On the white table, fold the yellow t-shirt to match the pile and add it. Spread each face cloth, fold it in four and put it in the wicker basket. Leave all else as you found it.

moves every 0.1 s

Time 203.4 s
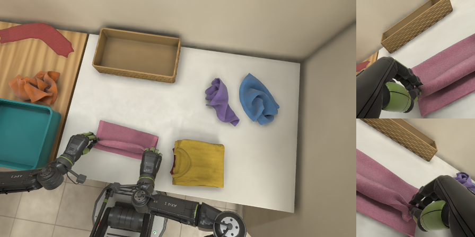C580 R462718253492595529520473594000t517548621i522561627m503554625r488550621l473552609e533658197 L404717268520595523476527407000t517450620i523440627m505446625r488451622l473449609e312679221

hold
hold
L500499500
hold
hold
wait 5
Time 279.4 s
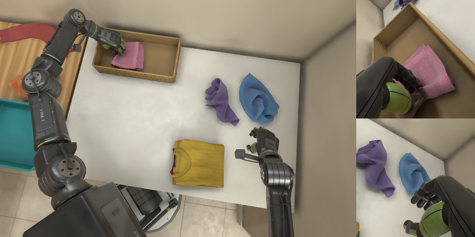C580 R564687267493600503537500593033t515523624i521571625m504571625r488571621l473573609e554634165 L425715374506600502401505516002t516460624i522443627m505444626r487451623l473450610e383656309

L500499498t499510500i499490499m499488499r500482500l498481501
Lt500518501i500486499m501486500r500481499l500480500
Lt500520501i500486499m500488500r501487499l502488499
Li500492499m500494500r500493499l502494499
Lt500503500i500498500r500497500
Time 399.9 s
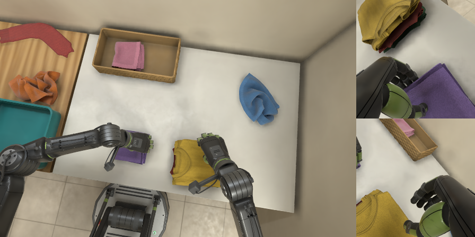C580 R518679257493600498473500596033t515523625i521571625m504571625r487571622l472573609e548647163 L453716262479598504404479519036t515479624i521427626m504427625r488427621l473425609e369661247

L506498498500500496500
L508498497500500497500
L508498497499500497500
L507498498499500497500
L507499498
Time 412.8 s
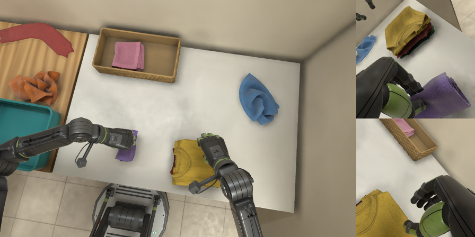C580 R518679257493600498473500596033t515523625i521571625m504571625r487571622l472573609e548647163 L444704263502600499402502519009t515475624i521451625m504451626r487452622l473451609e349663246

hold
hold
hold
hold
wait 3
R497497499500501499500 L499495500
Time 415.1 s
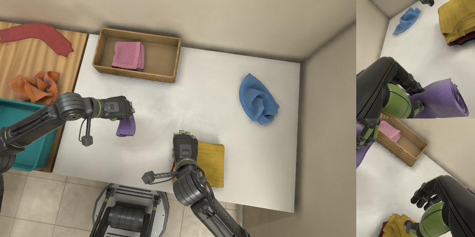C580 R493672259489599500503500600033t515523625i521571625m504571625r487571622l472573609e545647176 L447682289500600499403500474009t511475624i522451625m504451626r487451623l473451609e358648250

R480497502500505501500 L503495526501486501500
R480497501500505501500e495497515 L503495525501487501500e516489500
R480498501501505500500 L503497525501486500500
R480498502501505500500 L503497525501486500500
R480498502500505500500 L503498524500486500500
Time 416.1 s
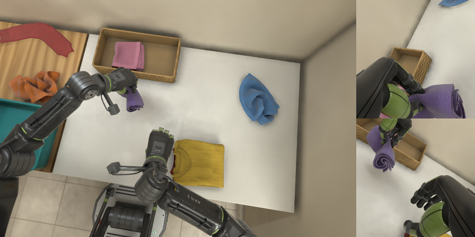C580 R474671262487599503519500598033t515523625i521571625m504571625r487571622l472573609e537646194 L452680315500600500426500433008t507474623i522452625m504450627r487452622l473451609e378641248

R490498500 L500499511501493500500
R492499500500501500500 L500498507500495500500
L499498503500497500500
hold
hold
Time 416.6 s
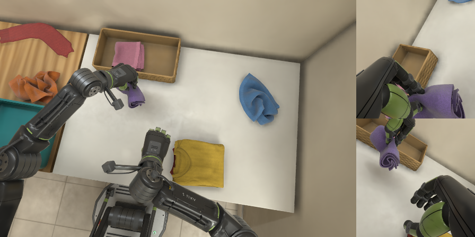C580 R472671262487599503521500598033t515523625i521571625m504571625r487571622l472573609e535646196 L452680319500600500430500428008t507474623i521452625m503450627r487452622l473451609e383640246

hold
L499499498
hold
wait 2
L498498498
L497498498500499500500 B501500499
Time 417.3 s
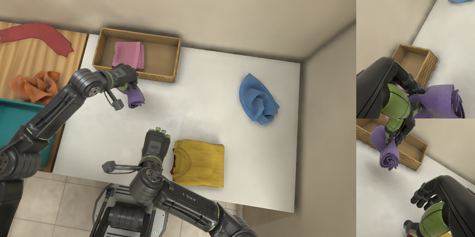C580 R472671262487599502521500598033t515523625i521571625m504571625r487571622l472573609e535646196 L452680318500600500430500428008t507474623i521452625m503450627r487452622l473451609e383641246

L495499498 B501499498
L493499498500499500500 B502499496
L490499498 B503498495
L489498497500498500500 B503498494
L488499497 B503497493
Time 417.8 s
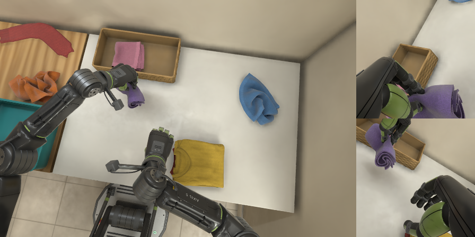C580 R474671262487599503522500598033t515523625i521571625m504571625r487571622l472573609e537646195 L452680318500600500431500428008t507474623i521452625m503450627r487452622l473451609e380641249

L486499496500498500500 B504497492
L484499497500498500500e482499503 B505497491
L482499497499498500500e481497503 B506497490
L481498497499497500500 B506496488
L479498497500497500500 B507496487
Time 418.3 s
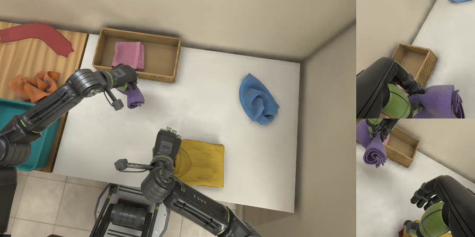C580 R481671262487599503526500597033t515523625i521571625m504571625r487571622l472573609e541645193 L452680318500600500431500428008t507474623i521452625m503450627r487452622l473451609e375641255

L478499496500497500500 B507496486
R499498499 L476498496500497500500 B508495485
L474499495500497500500 B508494484
L473499495500496500500 B509494484
L472499495499496500500 B509494483
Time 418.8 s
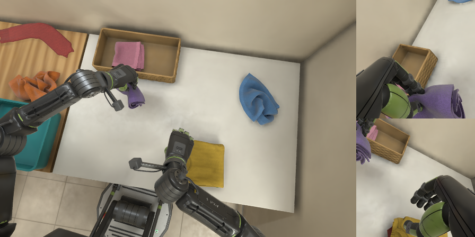C580 R491671262487599504532500595033t515523625i521571625m504571625r487571622l472573609e546645190 L452680318500600500431500428008t507474623i521452625m503450627r487452622l473451609e369641262

L471498495499496500500 B510494482
L469499495500496500500e471498498 B510494481
L468499495500496500500e470498497 B510494480
L467499495500496500500e470499496 B511493479
L466499494499496500500 B512492479
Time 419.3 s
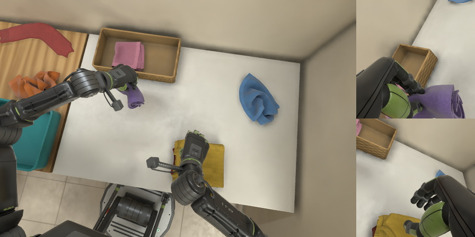C580 R503671261487599505539500592033t515523625i521571625m504571625r487571622l472573609e553646185 L452680318500600500430500428008t507474623i521452625m503450627r487452622l473451609e365641269

L466498494499495500500 B512492478
L466498494500495501500 B511492477
L464498494500495501500 B512492477
L463498493500495500500 B512492477
L462499494499495500500 B513492476
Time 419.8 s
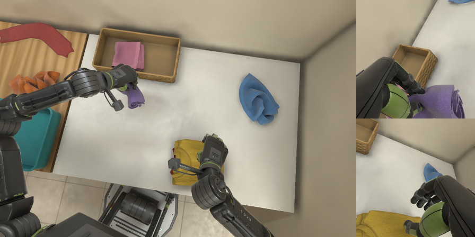C580 R518671258488599506546500589033t515523625i521571625m504571625r487571622l472573609e561646178 L452680318500600500431500428008t507474623i521452625m503450627r487452622l473451609e363642275

L462500494499495500500 B513492476
L461499494500495500500e466499487 B513492476
L461499493500495500500e467496486 B513492475
L461498493500495500500 B513492474
L461499493499495501500 B513491475
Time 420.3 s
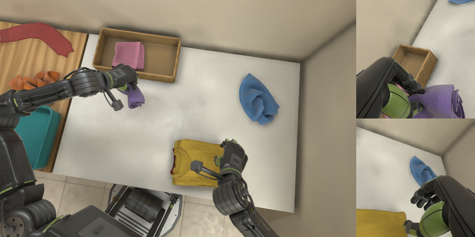C580 R533671254488599507554500584033t515523625i521571625m504571625r487571622l472573609e568646171 L452680318501600500430501428008t507474623i521452625m503450627r487452622l473451609e362642279

L461498494499495501500 B513491475
L461498493500495500500 B513491475
L461499493500495500500 B513492474
L461499494500495501500 B513492475
L461498494500495501500 B513491475
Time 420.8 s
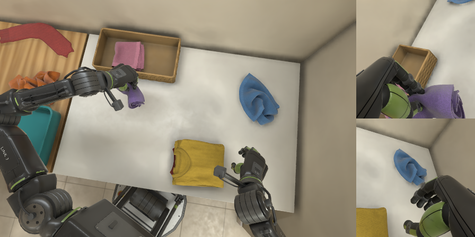C580 R548671249489599508562500578033t515523625i521571625m504571625r487571622l472573609e575646162 L452680318500600500430500429008t507474623i521452625m503450627r487452622l473451609e362642281

L461498493500494500500 B514491475
L463499493499494500500 B513492475
L464499494499495501500 B513492476
L463499494500496501500 B512492477
L463498493500495500500 B512492477
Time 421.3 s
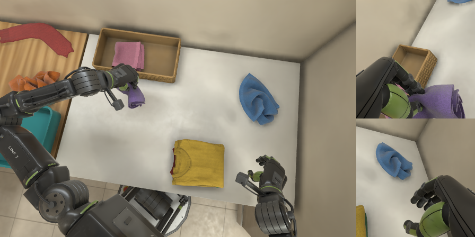C580 R562671242490599509569500572033t515523625i521571625m504571625r487571622l472573609e581646153 L452680318500600500430500429008t507474623i521452625m503450627r487452622l473451609e363643278

L464498493500495500500 B512492477
L465498494500495500500 B512492477
L467499495500496500500 B512493478
L468499495500496501500e480502474 B511493479
L468499495500496501500e481504475 B511493480
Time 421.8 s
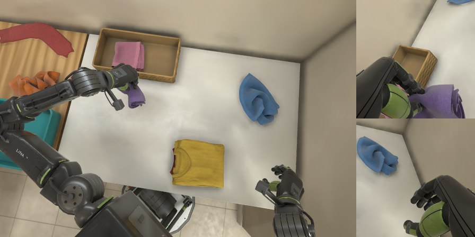C580 R574671235491599510575500566033t515523625i521571625m504571625r487571622l472573609e586646145 L453680318500600500430500429008t507474623i521452625m503450627r487452622l473451609e365643273

L469498494499495500500e482503474 B510493480
R500499499501500500500 L471498494500496500500e483502472 B510493481
L472499495500496500500e485503474 B510494482
L473499496500496501500 B509494483
R500499499 L475499496500497501500 B509495483
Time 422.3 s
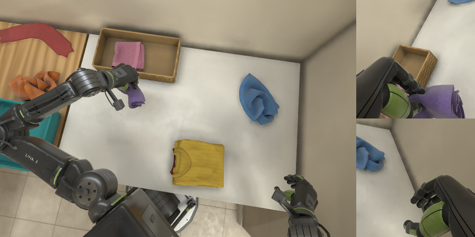C580 R583671228491599511579500561033t515523625i521571625m504571625r487571622l472573609e589646137 L453680318500600500430500429008t507474623i521452625m503450627r487452622l473451609e369644267

L476498496500497500500 B508495484
L478498496500497500500 B508495485
L480499497500497500500 B507495487
L481498497500497500500 B507496488
L483498497500497500500 B506496489
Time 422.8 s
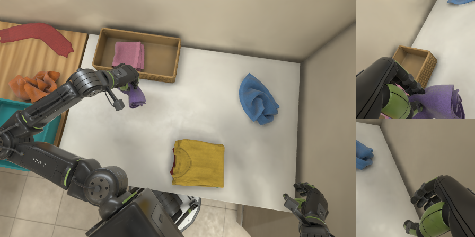C580 R590671222492599512582500557033t515523625i521571625m504571625r487571622l472573609e592646131 L453680318500600500430500429008t507474623i521452625m503450627r487452622l473451609e373645261

L484499497e495504485 B505496489
L486499498500498501500e495505488 B505497491
L488499498500498501500 B504498492
L489500498499498500500 B504498493
L491498499 B503498494
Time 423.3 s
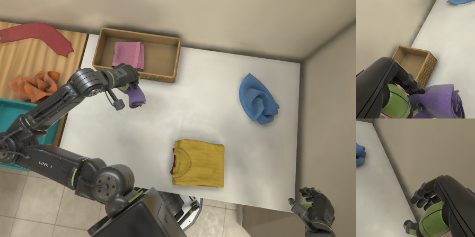C580 R594671219493599512584500554033t515523625i521571625m504571625r487571622l472573609e593646127 L453680318500600500430500429008t507474623i521452625m503450627r487452622l473451609e376647258

L493499499500499500500 B502498496
L496499498 B502499497
L497499498500499500500 B501499498
hold
hold
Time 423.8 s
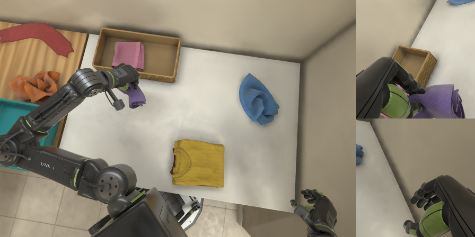C580 R595671218493599512584500554033t515523625i521571625m504571625r487571622l472573609e593646126 L453680318500600500430500429008t507474623i521452625m503450627r487452622l473451609e377647257

hold
hold
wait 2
R500500503 L502498503500501500500
R499500506 L504498507499502501500
R498500511 L506498511499504502500
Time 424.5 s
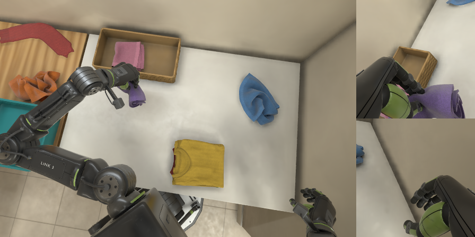C580 R595671219493599512584500554033t515523625i521571625m504571625r487571622l472573609e593646127 L454679319500600499428500430008t507474623i521452625m503450627r487452622l473451609e378647259

R497500515 L508498515499505502500
R496500519 L510497519498507502500
R495500522 L511496521498508502500
R494501524 L512497523498509503500
R494502525 L512497524498510504500
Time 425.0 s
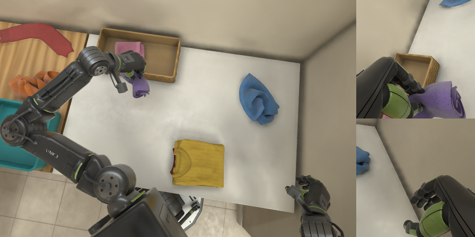C580 R592671230492599512584500554033t515523625i521571625m504571625r487571622l472573609e595646139 L459678330496600496420494441008t508475624i521452625m503450627r487453621l473451609e384644272

R494502525 L513497524498511504500
R494502525 L513497523498511505500r502506497
R494502525 L513498522498511505500
R493503526e498496526 L513499521498511505500
R493504526e497497525 L513499520498512505500
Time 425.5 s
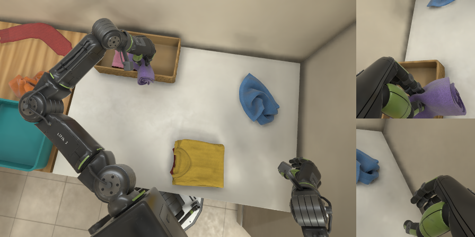C580 R588673245492599512584500554033t515523625i521571625m504571625r487571622l472573609e594646154 L465678343486599493410485459009t510475624i521452625m503451626r488454621l473451609e396643288

R493505525 L512499520499512506500
R493505525501501500500 L513500520499513506500
R493507524 L513501519499513506500
R493508524 L513501518499513507500
R494508524501501500500 L512501517499513507500
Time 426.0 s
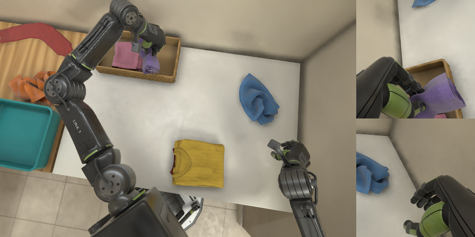C580 R585676257492599512585500553033t515523625i521571625m504571625r487571622l472573609e591647167 L471679353476597495405476480009t512476624i521452625m503452626r488455620l473451609e412643301

R495508523 L512502516500513507500
R496509522 L511502514500512507500e532497513
R496511522502500500500 L511503512500511508500e532495512
R497512522502501501500 L511505510501510508500
R498513520 L509512508501509508500m502515491
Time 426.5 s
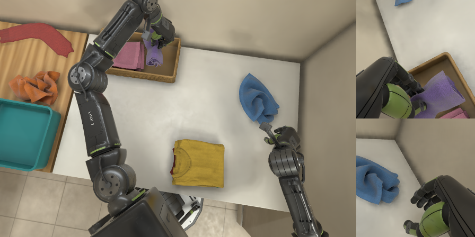C580 R582683272491599514586500552033t515523625i521571625m504571625r487571622l472573609e587649178 L477681362462592501408462503008t514476624i521452625m504453626r488457620l473451609e429642309

R498512519 L508517507501508508500
R498511516 L506519505501507507500
R498509512 L505517503501506506500
R499507508501501500500 L504513501501504505500
R499504506 L503509500501502503500
